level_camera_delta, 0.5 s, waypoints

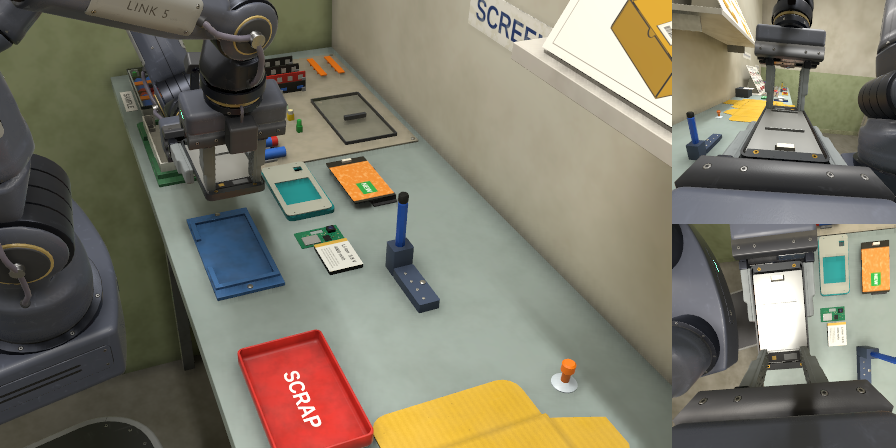R -120 466 762, -10 97 24, 93 1 37, 45. L -144 491 823, 37 0 -93, -93 0 -37, 74. Base. Camera 640, 1 58 82, 100 -1 0

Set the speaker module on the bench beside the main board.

R500489501500500500490 L500500500500500500490 B500500500
